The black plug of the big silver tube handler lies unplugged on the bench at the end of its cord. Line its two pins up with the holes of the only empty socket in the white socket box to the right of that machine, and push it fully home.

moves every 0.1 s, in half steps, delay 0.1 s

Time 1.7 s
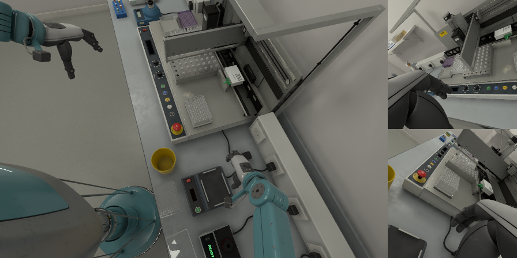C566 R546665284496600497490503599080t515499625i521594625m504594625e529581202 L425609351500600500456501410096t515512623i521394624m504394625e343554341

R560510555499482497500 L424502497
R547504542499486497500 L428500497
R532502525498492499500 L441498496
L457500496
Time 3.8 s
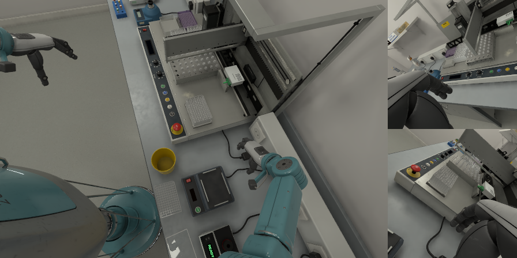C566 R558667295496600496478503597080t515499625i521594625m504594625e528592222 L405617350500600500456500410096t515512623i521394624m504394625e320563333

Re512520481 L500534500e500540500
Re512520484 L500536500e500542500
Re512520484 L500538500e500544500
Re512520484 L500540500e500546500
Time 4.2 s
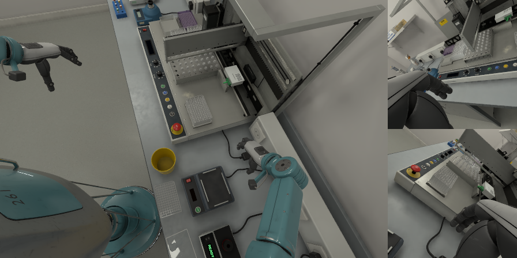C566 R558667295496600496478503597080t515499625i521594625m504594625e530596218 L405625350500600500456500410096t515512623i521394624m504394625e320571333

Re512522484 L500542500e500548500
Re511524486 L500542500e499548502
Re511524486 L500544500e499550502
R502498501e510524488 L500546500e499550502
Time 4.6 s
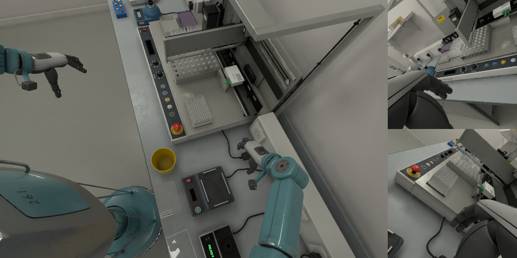C566 R558667295496600496478503597080t515499625i521594625m504594625e533601215 L405634350500600500456500410096t515512623i521394624m504394625e320582334

Re509524489 L500548500e499550502
Re509524489 L500548500e499550502
Re509524489 L500548500e499552502
Re508526491 L500548500e501552503
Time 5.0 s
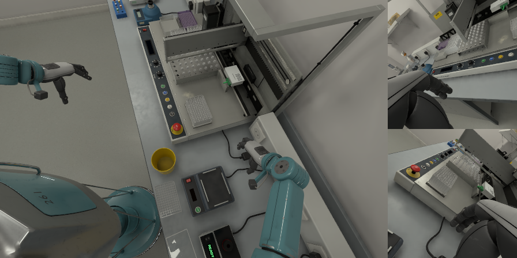C566 R558667295496600496478503597080t515499625i521594625m504594625e535606213 L405644350500600500456500410096t515512623i521394624m504394625e320592334

Re508526491 L500548500e501552503
Re507526493 L500548500e501552503
Re507526493 L500548500e501552503
Re506526494 L500546500e501550503
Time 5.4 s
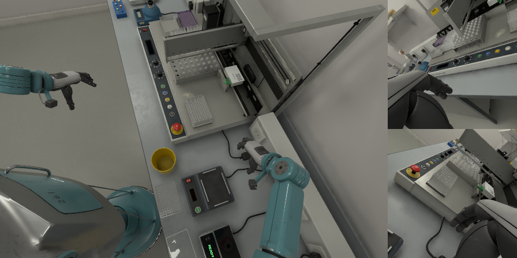C566 R558667295496600496478503597080t515499625i521594625m504594625e537611211 L405654350500600500456500410096t515512623i521394624m504394625e320603334

Re506526494 L500544500e501548503
Re508524495 L500542500e501548503
Re507526497 L500544500e500550504
Re507528497 L500544500e501548506
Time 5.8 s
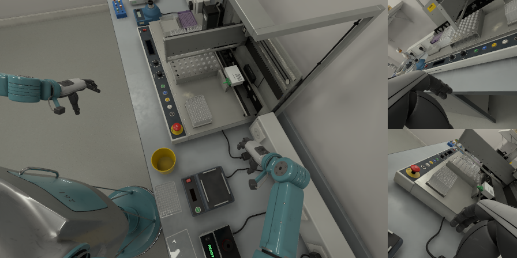C566 R558667295496600496478503597080t515499625i521594625m504594625e538617210 L405663350500600500456500410096t515512623i521394624m504394625e320614335

Re507530497 L500542500e501548506
Re506530499 L500538500e501548506
Re506530499 L500536500e501546506
Re504528500 L500536500e501544506
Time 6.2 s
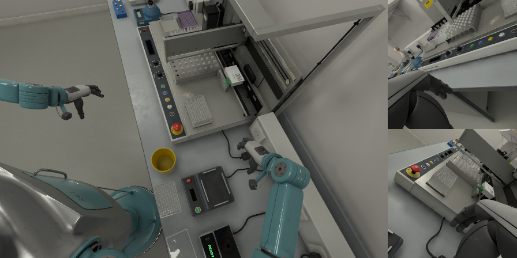C566 R558667295496600496478503597080t515499625i521594625m504594625e539623209 L405672350500600500456500410096t515512623i521394624m504394625e320624336

R500502500e504524500 L500534500e501540506
Re504522500 L500530500e501536506
Re503520502 L500526500e501532503
Re503518502 L500526500e501530503
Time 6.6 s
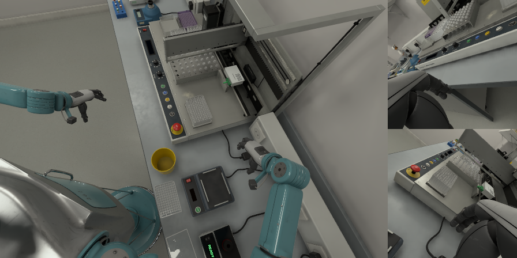C566 R558667295496600496478503597080t515499625i521594625m504594625e541628209 L405679350500600500456500410096t515512623i521394624m504394625e321633337

R500502500e503516502 L500524500e501526503
Re502514501 L500520500e501524503
Re502512501 L500516500e502520501
L500514500e502518501
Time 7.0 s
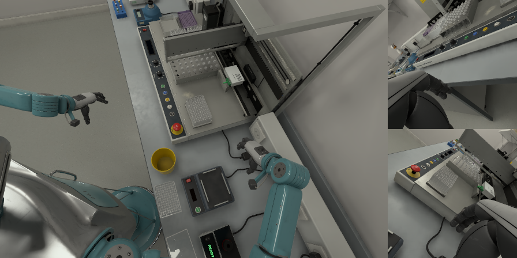C566 R558667295496600496478503597080t515499625i521594625m504594625e541631210 L405684350500600500456500410096t515512623i521394624m504394625e321638338

L500510500e500516500
L500508500e500512500
hold
R500502500
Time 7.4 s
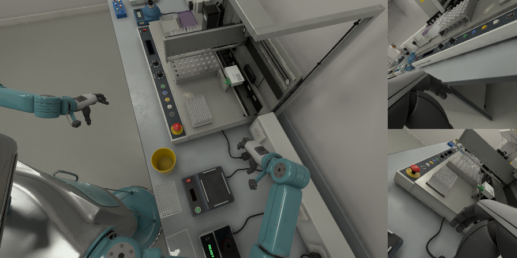C566 R558667295496600496478503597080t515499625i521594625m504594625e541633210 L405686350500600500456500410096t515512623i521394624m504394625e321642338

hold
hold
R511514512500496500500t500502500i500496500m500497500
R525524523500492500500t500507500i500491500m500492500
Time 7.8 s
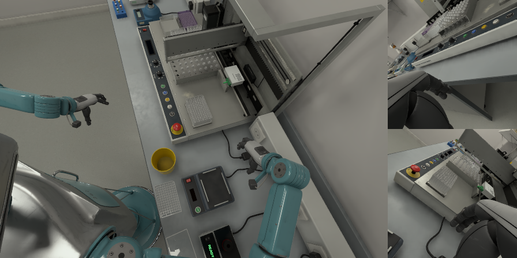C566 R558667295496600496477503597080t515499625i521594625m504594625e542633210 L405686350500600500456500410096t515512623i521394624m504394625e321642338

R539538536500488500500t500511500i500487500m500488500
R544548542500484500500t499510500i500488500m500488500
R545556545500480500500t499510500i500494500m500495500
R543560544499478502500t500502500i500497500m500495500
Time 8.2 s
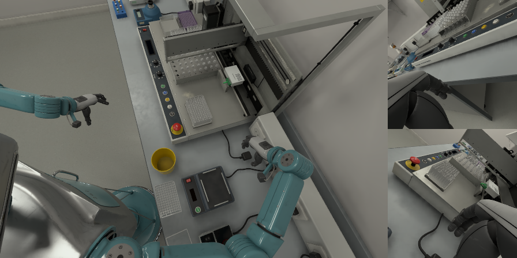C566 R566675303496600496468503595057t515509625i521580625m504582625e542639222 L405686350500600500456500410096t515512623i521394624m504394625e321642338

R535560534499476502500t500502500
R526556526500476500500t500503500
R515546514499482497500i500497500
R506534506499490497500t501514498i499490499m500495499
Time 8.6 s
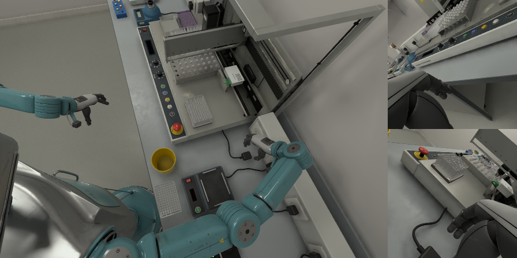C566 R572687310495600495452502588050t515513625i521579625m504579626e538641244 L405686350500600500456500410096t515512623i521394624m504394625e321642338

R503520499t500502500i500499500m500499500
Rt500498500i500503500m500501500
hold
Rt500497500
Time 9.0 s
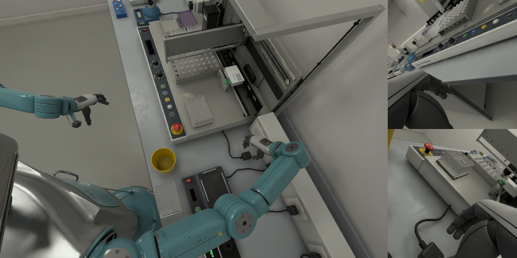C566 R573691310496600494449503586045t515517625i521577625m504577625e537640248 L405686350500600500456500410096t515512623i521394624m504394625e321642338

R502502501t500501500i500500501m500499500
R503512499t500507499i500496500m500498500
R503524499499502502500t500502500i500498500
R502536497
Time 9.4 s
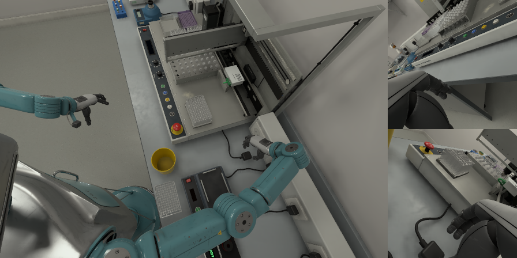C566 R573693310496600494450503586043t515519624i521576626m504577625e536640249 L405686350500600500456500410096t515512623i521394624m504394625e321642338

R501540498497502501500
R501538498
R500530500t500499500
R499522497
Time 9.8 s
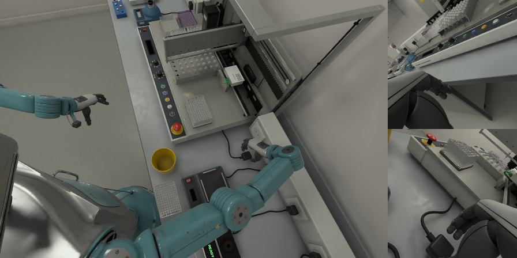C566 R574700309495600493451504587043t515518624i521576625m504576625e534641253 L405686350500600500456500410096t515512623i521394624m504394625e321642338

R499516497
hold
hold
R500500500
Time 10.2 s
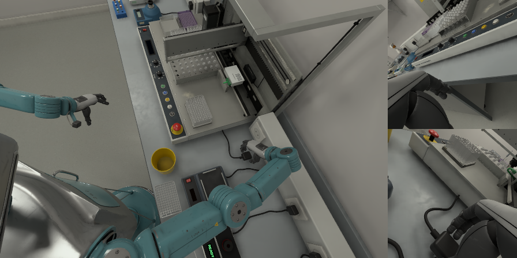C566 R573703309495600493451504587044t515517624i521576625m504576625e534642255 L405686350500600500456500410096t515512623i521394624m504394625e321642338

hold
Rt500503500i500497500m500497500
Rt500505500i500495500m500495500
Ri500495500m500495500
Rt500505500i500495500m500495500
Rt500499500i499500500m500495500
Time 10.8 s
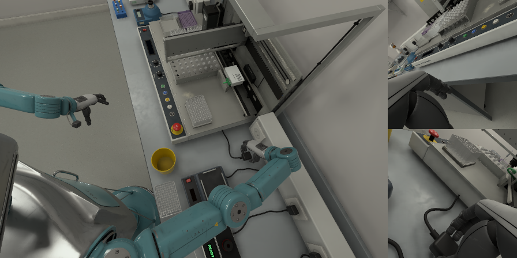C566 R573703309495600493451504587037t515521624i521573625m504572625e534642255 L405686350500600500456500410096t515512623i521394624m504394625e321642338

Rt500499500m500495500
Rm500495500
Rt500506499i500496499m500500499
Rt500507499
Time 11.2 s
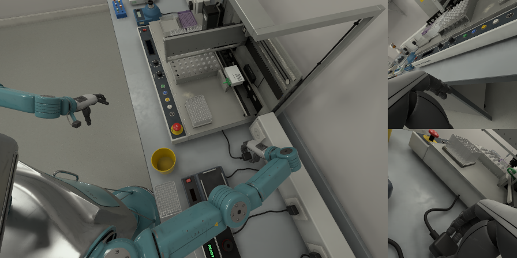C566 R573703309495600493451504587036t515520625i520573625m504567626e534642255 L405686350500600500456500410096t515512623i521394624m504394625e321642338

hold
Rm500499500
hold
hold
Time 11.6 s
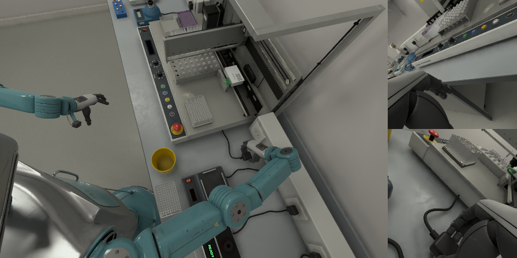C566 R573703309495600493451504587034t515522624i521572625m504569625e534642255 L405686350500600500456500410096t515512623i521394624m504394625e321642338

R497502501497500501500
R494504498494500501500
R491506499492502502500
R489506498492502502500
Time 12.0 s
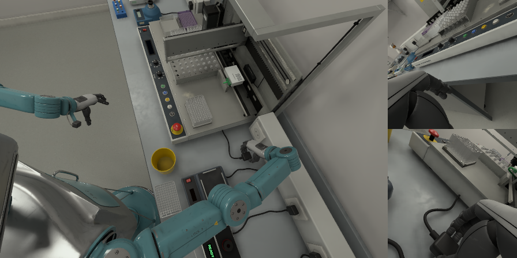C566 R573703309495599491451505587034t515522624i521572625m504569625e533641255 L405686350500600500456500410096t515512623i521394624m504394625e321642338

R488506497492504502500
R488506497492504502500
R489506498493504503500
R491506499493504503500
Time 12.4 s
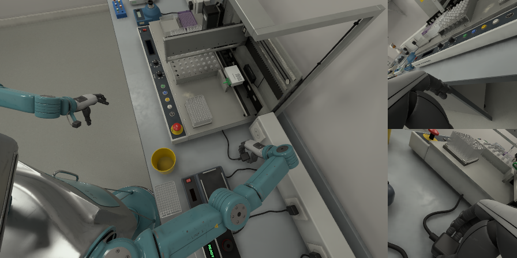C566 R571704308494599485453510588034t515522624i521572625m504569625e534644253 L405686350500600500456500410096t515512623i521394624m504394625e321642338

hold
hold
R498504499
hold
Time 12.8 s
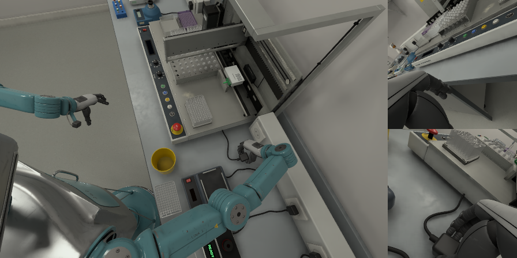C566 R570704308492598483455512588033t515522624i521571625m504569625e534644253 L405686350500600500456500410096t515512623i521394624m504394625e321642338

hold
R500502500t501507499i500496500m500497499
R500500500t502517496i500489498m500494498
R500492500501500498500t503528492i500482496m500491497
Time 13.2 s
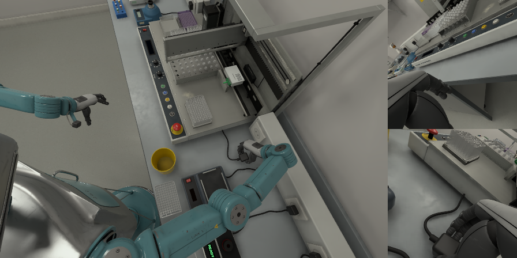C566 R570704308492598483455512588033t515522624i521571625m504569625e534644253 L405686350500600500456500410096t515512623i521394624m504394625e321642338

R501482503504500493500t504533489i500480494m500489496
R500474504510500485500i499479493m501488496
R497470508514500474500e522510417
R496468517519500462500
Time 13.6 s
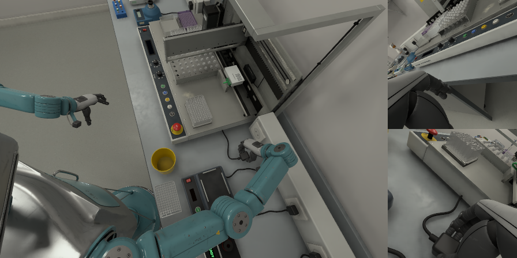C566 R570701309498599486455512589031t515524624i521570625m504568625e536646245 L405686350500600500456500410096t515512623i521394624m504394625e321642338

R494468527522498457500m500488496
R494474539524498451500
R497480546524500447500
R498488548523500446500
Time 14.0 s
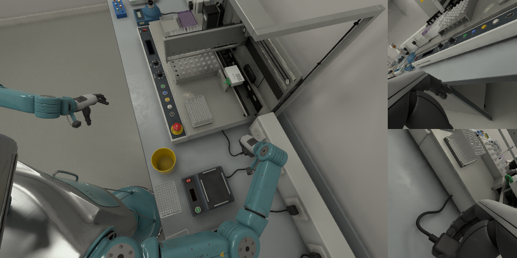C566 R571695314528596500459513590030t513524624i520569625m504569625e539647230 L405686350500600500456500410096t515512623i521394624m504394625e321642338

R498494548521500445500
R497502546518500445500t509532489i500481494m500487495
R498508541516502449500
R500510531512502455500
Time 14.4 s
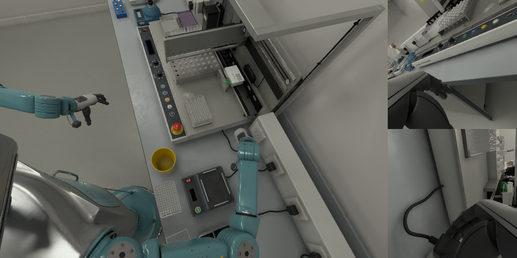C566 R572693324564576512464515592030t511524624i521569625m504569626e538649227 L405686350500600500456500410096t515512623i521394624m504394625e321642338

R499510521510502461500
R500510512507504471500
R500508507505504482500
R502504504502502489500
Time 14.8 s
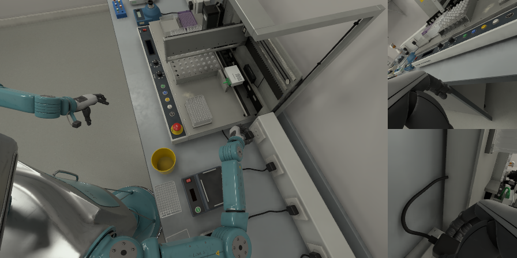C566 R572694329582555516470518594030t513523624i521569625m504569625e535656228 L405686350500600500456500410096t515512623i521394624m504394625e321642338

Rt509533488
hold
hold
R502500501506502502500
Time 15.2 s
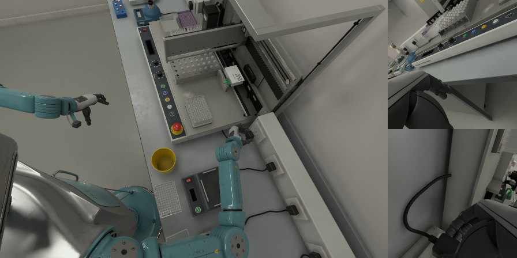C566 R573694329585551516472519594030t514523624i521569625m504568625e535657229 L405686350500600500456500410096t515512623i521394624m504394625e321642338

R504500500512502503500
R504500500514504504500
R506500502513504506500
R507498504
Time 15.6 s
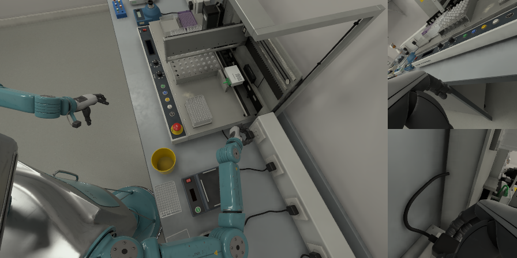C566 R573694329584551517473512595030t515523624i521569625m504568625e534658227 L405686350500600500456500410096t515512623i521394624m504394625e321642338

R508500503
R511500505
R513500506
hold
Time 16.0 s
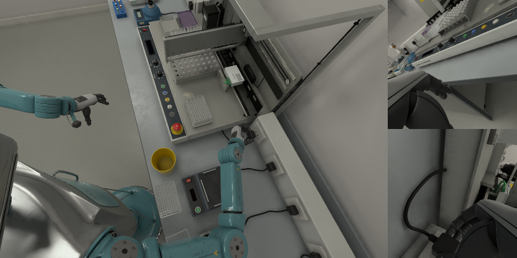C566 R575694330583552519473509596030t516524624i521569625m504568625e534658228 L405686350500600500456500410096t515512623i521394624m504394625e321642338

hold
hold
R511500502t504541482i499473490m500486495
R515500502t504543480i499472489m500485494
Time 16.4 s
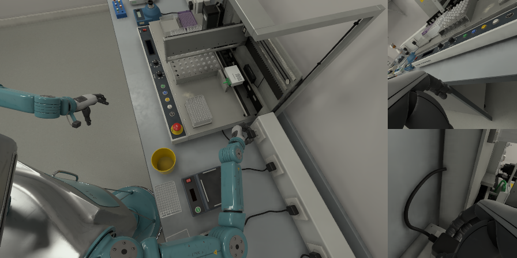C566 R575694330583552519473509596030t516524624i521569625m504568625e534658228 L405686350500600500456500410096t515512623i521394624m504394625e321642338

R518500505t504544480i498471489
R517500506
R518498505
R520496506
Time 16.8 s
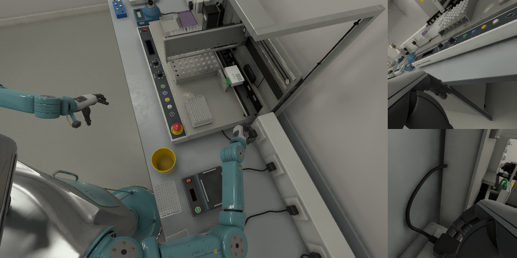C566 R577695331583552518473509596030t513524624i519569625m503568625e534658229 L405686350500600500456500410096t515512623i521394624m504394625e321642338

R522496507
R525494506
R528494508
R531496508
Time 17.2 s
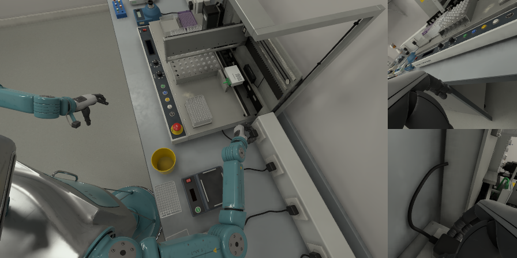C566 R578695331583553518473509596029t513524624i518568625m503568625e534658230 L404686349500600500456500410096t515512623i521394624m504394625e321642338

R533496507
R532496506
R536496506
R540496509
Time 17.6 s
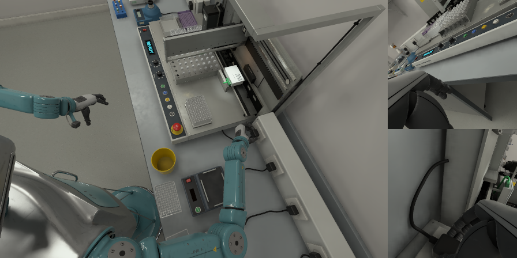C566 R579695332583553518473509596029t513523624i518568625m503567624e534658231 L404686349500600500456500410096t515512623i521394624m504394625e321642338

R545498507
R550498508502502497500
R505506503500500500500
hold
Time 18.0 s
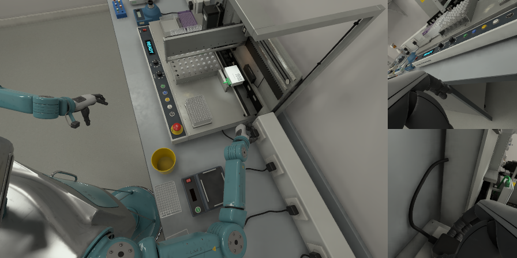C566 R580695332583553519472510596029t515522624i518566624m504566623e534657232 L404686349500600500456500410096t515512623i521394624m504394625e321642338

hold
hold
R510504504
Rt506542484i503476491m501488496
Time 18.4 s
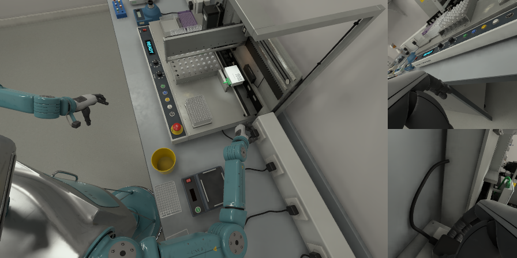C566 R579695332583553518472510596029t513522624i517566624m503566624e534658231 L404686349500600500456500410096t515512623i521394624m504394625e321642338

R506504502t503520495i502489497m501494498
R504502498t500499500i499500500m500499500
R502502497i499501500m500501500
R502502497t500499500i499502500m499502500
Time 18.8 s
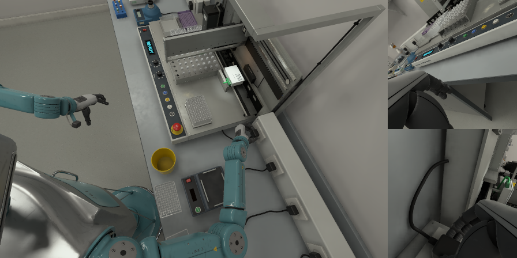C566 R579695332583553519472509596031t513520624i518567625m504566624e534658231 L405686350500600500456500410096t515512623i521394624m504394625e321642338

R498498496t500499500i499502500m500502500
R490492494t500497500i499503500m500503500
R480478490t501493500i501510500m500511500
R471466489t502489500i503516500m501517500
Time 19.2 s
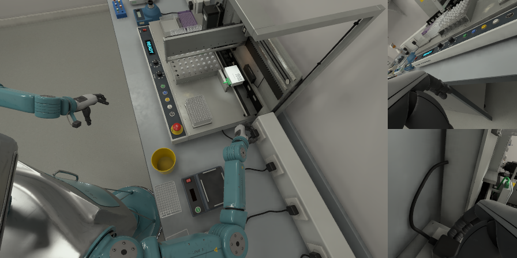C566 R578695331583553519472510596037t513518624i517570625m503570624e534657230 L405687350500600500456500410096t515512623i521394624m504394625e321642338

R467454489t502490500i503515500m501515501
R463446488i503508500m501508501
R465442487
R467442489t501500500
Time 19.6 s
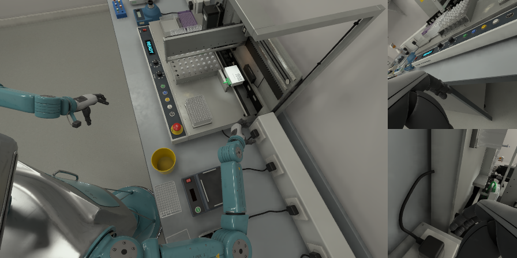C566 R572686329583553519472509596064t514508624i520586625m504586625e536655226 L405686350500600500456500410096t515512623i521394624m504394625e321642338

R474450493
R482464495
R490480496
R497490498
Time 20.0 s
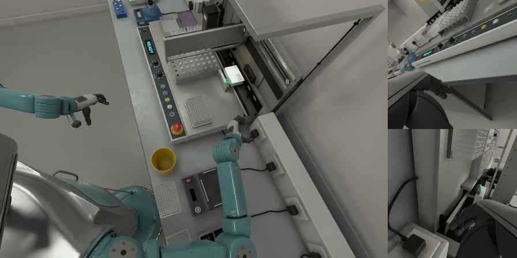C566 R566676327583553519472509596064t515507624i521587625m504587626e538651224 L405686350500600500456500410096t515512623i521394624m504394625e321642338

hold
hold
hold
hold
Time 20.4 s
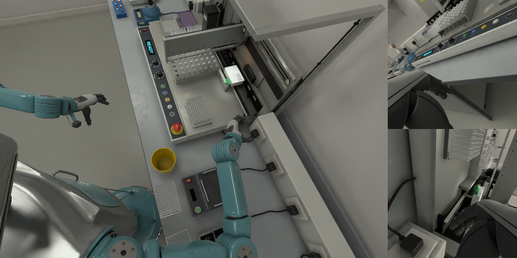C566 R565674327583553519472510596064t515508624i521587625m504587626e538651224 L405686350500600500456500410096t515512623i521394624m504394625e321642338

hold
hold
hold
hold
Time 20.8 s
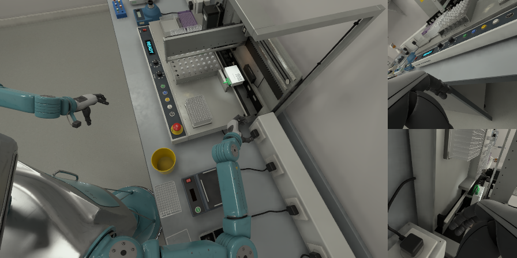C566 R565674327583553519472509596064t515508624i521587625m504587626e538651224 L405686350500600500456500410096t515512623i521394624m504394625e321642338

hold
hold
hold
hold
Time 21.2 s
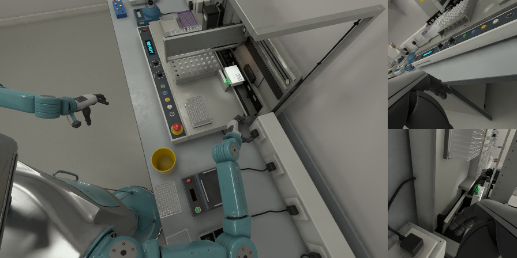C566 R565674327583553519472509596064t515508624i521587625m504587626e538651224 L405686350500600500456500410096t515512623i521394624m504394625e321642338

done
